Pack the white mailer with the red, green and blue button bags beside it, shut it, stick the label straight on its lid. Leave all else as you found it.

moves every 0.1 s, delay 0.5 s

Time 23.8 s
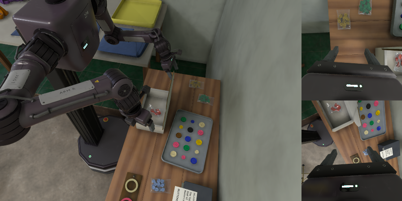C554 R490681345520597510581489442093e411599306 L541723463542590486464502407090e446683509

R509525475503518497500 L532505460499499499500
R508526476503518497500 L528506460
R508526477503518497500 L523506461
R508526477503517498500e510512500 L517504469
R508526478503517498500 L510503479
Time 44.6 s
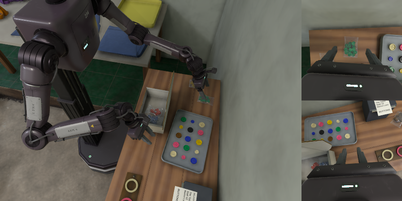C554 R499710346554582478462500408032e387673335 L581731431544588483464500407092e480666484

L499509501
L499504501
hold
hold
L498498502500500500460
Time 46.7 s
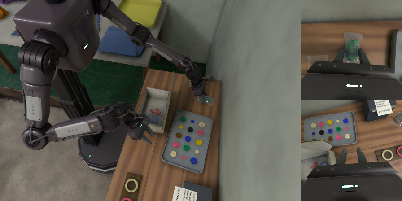C554 R499710346554582478462500408032e387673335 L582745430545588483464500407041e483663477

L498499501500500500490
L498498501500500500493
L498498501500500500495
hold
hold
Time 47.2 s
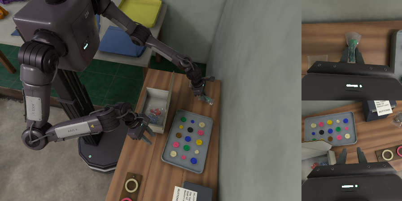C554 R499710346554582478462500408032e387673335 L582745430545588483464500407014e483662477

hold
hold
L498498502500500500490
hold
L498498502
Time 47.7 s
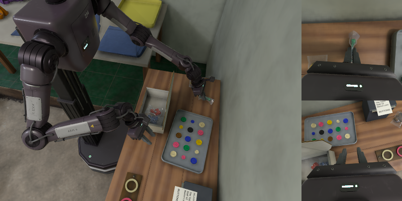C554 R499710346554582478462500408032e387673335 L582745430545588483464500407004e483662477

L498492502
L497485502
L496478502
L496475503
L496478502
L497484502
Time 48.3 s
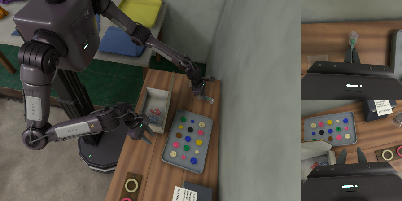C554 R499710346554582478462500408032e387673335 L582744430544588483464500407003e483663478

L498491501
hold
hold
hold
hold
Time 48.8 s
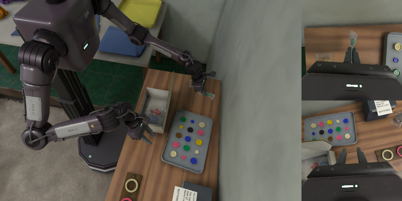C554 R499710346554582478462500408032e387673335 L581734431545588483464500407003e480667484

L493498510500500501500
L486497521500500502500
L479496532501500503500
L474496540502500504500
L469496543502500504500e480513526
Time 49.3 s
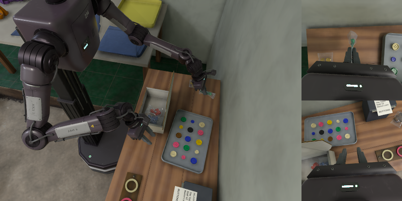C554 R499710346554582478462500408032e387673335 L581732430544588483464500407003e480667484

L465497542503500504500
L461497538503499504500
L458498533503499503500
L454497526504500501500
L451495520504499500500
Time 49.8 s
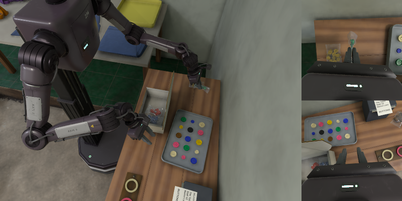C554 R499710346554582478462500408032e387673335 L571731445540590485464501407003e470674497

L449493510502498499500
L448491501501498499500
L450488491501498499500
L452486482500497499500
L456486473499497500500
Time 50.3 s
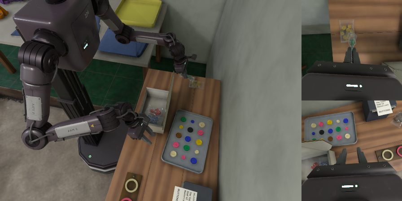C554 R499710346554582478462500408032e388673335 L549729463537593491465505406003e450682507

L461487467499497501500
L467489461498496502500
L472492456498496502500
L478496452498497503500
L483500452498498505500
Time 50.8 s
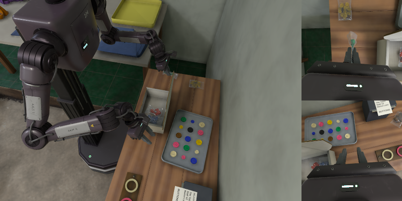C554 R499710346554582478462500408032e388673335 L522723460540592495470508405003e430686508

L487502452498498505500
L491504454498498505500
L494504464499499504500
L495503476499499502500
L497501490499500501500
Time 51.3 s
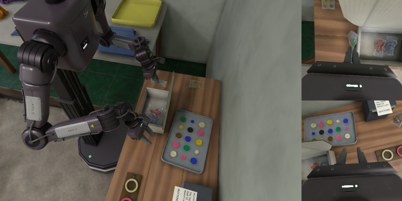C554 R499710346554582478462500408032e388673335 L507718437536593495476504403003e432687500

hold
hold
hold
hold
hold
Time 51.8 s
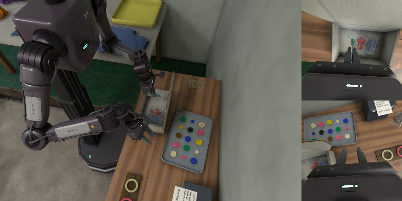C554 R499710345554582478462500408032e388673335 L503721417529595494478501402003e438688490

hold
hold
L500508501
L502517501
L503526500
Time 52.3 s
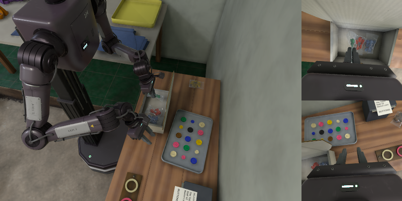C554 R499710346554582478462500408032e388673335 L503720417529595494478500402003e438688490

L503532500
L503531500e522494512
L503526501
L503521501
L501516500499500500529
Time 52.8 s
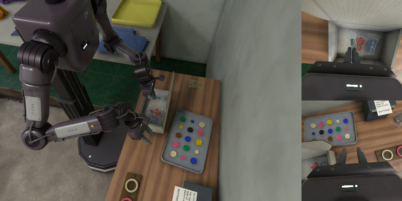C554 R499710346554582478462500408032e388673335 L504728416529596494478500402003e442687493

L500508501
L499502501500500500500
L500499501
hold
hold
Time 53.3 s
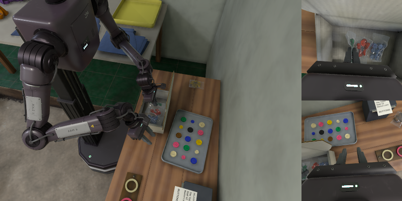C554 R499710346554582478462500408032e388673335 L506742416529595493478500402003e451684498

hold
hold
hold
R502490502500498497500 L497490501
R507479502501496494500 L496479501
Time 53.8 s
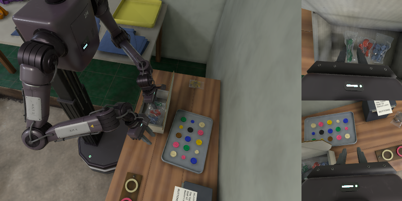C554 R499710346554582478462500408032e388673335 L506742416529595494478500402032e451684498

R512468503501493490500 L494467502
R516461506502491487494 L493461505
R518460509502490486500 L491466517500500498500
R520461513502491485486 L490476530500500497500
R520463519501491484500 L488485539499500497500
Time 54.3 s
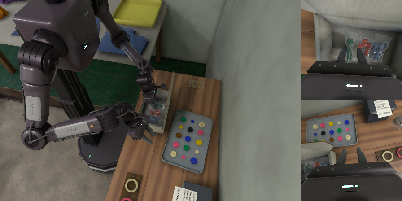C554 R501705346558579480464503407032e387672335 L505738416529595493478500402032e449685497

R519465523501492483479 L488491541499500497500
R516468526500493482500 L490495534500500497500
R513471529498494482496 L494498523
R511473531497495482500 L497499511
R509477534497496482500
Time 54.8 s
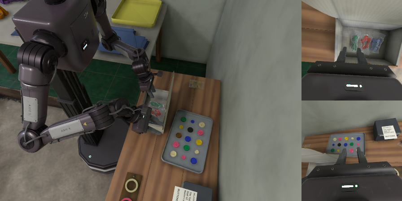C554 R512685351579561494483513402020e386670332 L501722427532594492478500402032e433687500

R506481537496497482500
R504485539495499482500
R502491542494500483500
R500497542493500484500
R500501534495500488500
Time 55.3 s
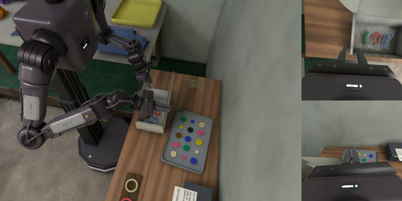C554 R519670368595532503499512401005e384673337 L498721438535594492478500403032e427686509

R499502524497500492500
R499501512498500495500
hold
hold
hold
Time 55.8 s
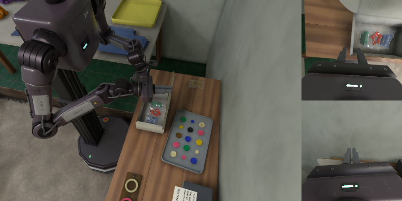C554 R521666389600504502502502400005e386682353 L498721438535594492478500402032e427686509

hold
hold
hold
R500500500
hold
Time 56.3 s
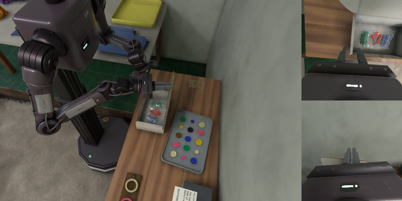C554 R521667392600500502502500400005e386683355 L498721437535594492478500402032e427686509

R499499500
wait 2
L500507500
R500500500 L501514500
R505504499 L501519500
R510508498 L501520499499500499497
R508509498 L501519500e524490516
